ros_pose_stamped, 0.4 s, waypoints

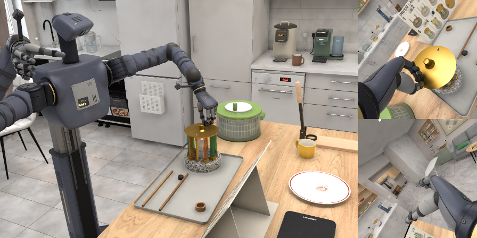R 517 -379 647, 95 29 -13, 30 -95 5, 96, tips 15 -12 123, 21 106 124, 4 106 125, -13 107 122, -28 104 102. L 516 339 189, 0 0 -100, -96 27 0, 18, tips 15 -30 124, 23 -64 125, 6 -62 125, -10 -43 57, -22 -42 52. Camera 1409 -892 866, -60 70 -40, 77 63 -6
right_pose: {position: {x: 0.5168, y: -0.3788, z: 0.6475}, orientation: {x: -0.741, y: -0.130, z: -0.653, w: 0.083}}
right_gripper: {position: 0.0960}
right_thumb: {thumb_x: 0.0149, thumb_y: -0.0120, thumb_z: 0.1231}
right_index: {index_x: 0.0211, index_y: 0.1056, index_z: 0.1242}
right_middle: {middle_x: 0.0039, middle_y: 0.1063, middle_z: 0.1253}
right_ring: {ring_x: -0.0125, ring_y: 0.1067, ring_z: 0.1216}
right_little: {little_x: -0.0282, little_y: 0.1044, little_z: 0.1022}
left_pose: {position: {x: 0.5164, y: 0.3389, z: 0.1894}, orientation: {x: 0.606, y: -0.795, z: 0.000, w: 0.000}}
left_gripper: {position: 0.0180}
left_thumb: {thumb_x: 0.0154, thumb_y: -0.0300, thumb_z: 0.1244}
left_index: {index_x: 0.0233, index_y: -0.0636, index_z: 0.1248}
left_middle: {middle_x: 0.0062, middle_y: -0.0623, middle_z: 0.1252}
left_ring: {ring_x: -0.0098, ring_y: -0.0426, ring_z: 0.0573}
left_little: {little_x: -0.0219, little_y: -0.0415, little_z: 0.0517}

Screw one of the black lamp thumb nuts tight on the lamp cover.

right_pose: {position: {x: 0.5170, y: -0.3806, z: 0.6469}, orientation: {x: -0.741, y: -0.129, z: -0.653, w: 0.082}}
left_pose: {position: {x: 0.5168, y: 0.3376, z: 0.1905}, orientation: {x: 0.340, y: -0.941, z: -0.001, w: -0.001}}
left_gripper: {position: 0.0026}
left_thumb: {thumb_x: 0.0163, thumb_y: -0.0391, thumb_z: 0.1223}
left_index: {index_x: 0.0235, index_y: -0.0597, index_z: 0.1244}
left_middle: {middle_x: 0.0063, middle_y: -0.0605, middle_z: 0.1240}
left_ring: {ring_x: -0.0099, ring_y: -0.0433, ring_z: 0.0565}
left_little: {little_x: -0.0215, little_y: -0.0410, little_z: 0.0515}
